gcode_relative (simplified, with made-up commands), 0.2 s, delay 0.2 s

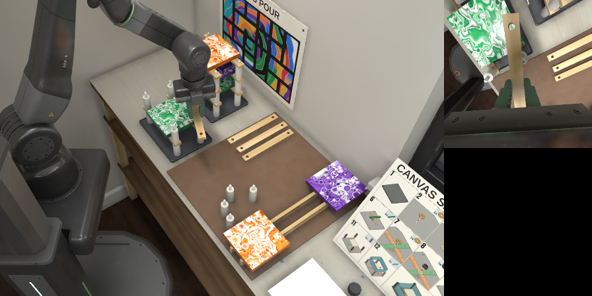R 262 -385 977, 0 0 -100, 22 -97 0, 21. Base. Camera -627 -461 1919, 63 0 -78, 0 -100 0

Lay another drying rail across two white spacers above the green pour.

G91 G1 X25.8 Y18.5 Z-1.1 A-0.1 B-0.1 C7.5 S0.0
